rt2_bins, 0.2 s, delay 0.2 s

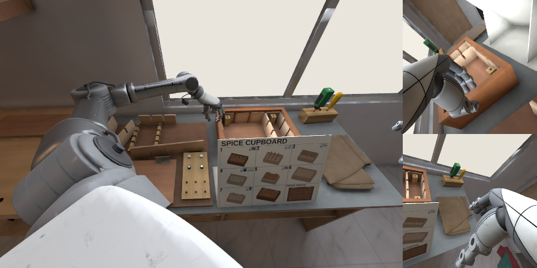R 604 -152 407, 0 0 -100, 100 0 0, 104, tips 9 -10 133, 25 112 135, 7 113 135, -11 113 131. L 598 393 155, 6 -9 -99, -57 81 -11, 24, tips 15 -30 134, 26 -71 135, 7 -71 135, -11 -43 71. Base. Head 41 48. Camera 115 53 701, 50 44 -75, 65 -76 0

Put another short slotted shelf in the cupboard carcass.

0 128 128 128 128 128 128 0 128 128 128 128 128 128 128 128 128 128 128 128 101 156 130 129 127 125 195 128 128 128 128 128 128 128 128 128 128 128 128 128 128 128 128 128
